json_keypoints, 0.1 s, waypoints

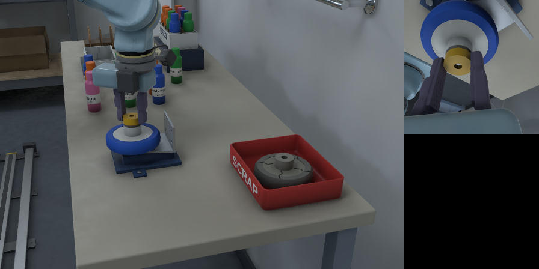R 493 -24 92, 0 0 -100, 81 -58 0, 30. Camera 387 -813 435, 24 87 -43, 96 -27 0
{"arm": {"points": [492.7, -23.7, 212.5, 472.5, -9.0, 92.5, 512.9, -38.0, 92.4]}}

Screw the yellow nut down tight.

{"arm": {"points": [490.2, -28.0, 212.4, 483.6, -20.5, 92.5, 497.1, -35.3, 92.4]}}
